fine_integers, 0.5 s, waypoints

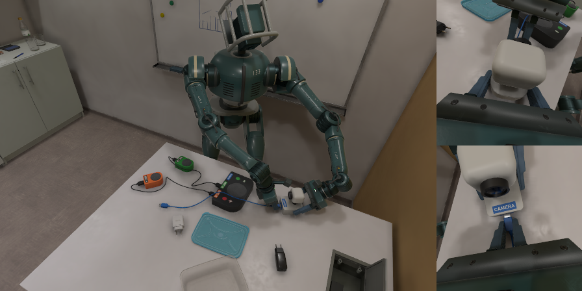R 586 101 24, 2 42 -91, 100 -2 1, 15. L 587 179 22, 0 -79 -62, -100 1 0, 68. Base. Camera 1249 -203 907, -76 7 -64, 7 100 3
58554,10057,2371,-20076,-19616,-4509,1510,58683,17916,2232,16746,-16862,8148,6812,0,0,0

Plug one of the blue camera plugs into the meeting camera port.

58448,11467,2371,-19897,-19418,-4883,10,58590,16519,1832,16543,-16747,8167,5856,-3,-14,2
